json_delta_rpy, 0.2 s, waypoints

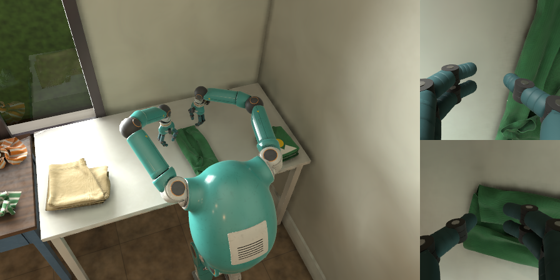R 632 -68 90, 11 9 -99, -92 -37 -14, 29, tips 0 -24 145, 12 23 147, -12 23 147. L 526 126 100, -1 -7 -100, 21 -98 6, 30, tips 0 24 145, 12 -23 147, -12 -23 147. Base. Camera -726 443 1608, 59 -27 -76, -37 -93 4

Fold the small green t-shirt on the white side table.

{"right": {"position": {"x": 1.0, "y": 0.9, "z": -1.4}, "rotation": {"roll": 0.5, "pitch": 1.2, "yaw": -2.0}, "thumb": {"thumb_x": 0.0, "thumb_y": -0.5, "thumb_z": -0.1}, "index": {"index_x": 0.0, "index_y": 0.4, "index_z": 0.1}, "middle": {"middle_x": 0.0, "middle_y": 0.4, "middle_z": 0.1}}, "left": {"position": {"x": 15.0, "y": -0.1, "z": -0.9}, "rotation": {"roll": -0.3, "pitch": 0.7, "yaw": 8.9}, "grip": 0.23, "thumb": {"thumb_x": 0.0, "thumb_y": -0.7, "thumb_z": -0.1}, "index": {"index_x": 0.0, "index_y": 0.4, "index_z": -0.1}, "middle": {"middle_x": 0.0, "middle_y": 0.4, "middle_z": -0.1}}, "base": {"forward": 0.0, "left": -0.1, "turn_left": 0.0}}
